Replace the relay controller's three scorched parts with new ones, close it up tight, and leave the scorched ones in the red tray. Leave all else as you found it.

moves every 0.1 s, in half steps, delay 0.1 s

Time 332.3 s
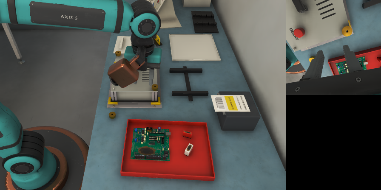C545 R495641405500600500600500506042

R425498460500368500500
R424502462500368500500
R424510462500370500500
R428520463501370498500
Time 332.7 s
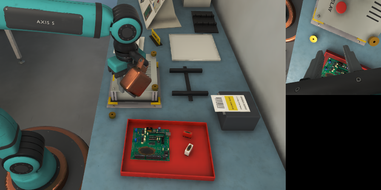C545 R483641399499600500569500573042

R434532465501370498500
R443546471501370498500
R453558477498370499500
R468566484498368499500
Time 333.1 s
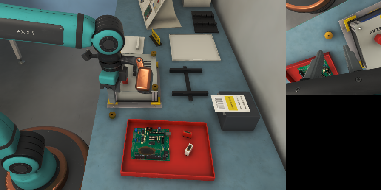C545 R473648394500600500501500600042

R480566491500376500500
R489546496500410500500
R494524498
hold
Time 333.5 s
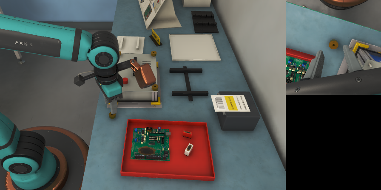C545 R470657392500600500448500586042

hold
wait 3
R499498502
R499500502
hold
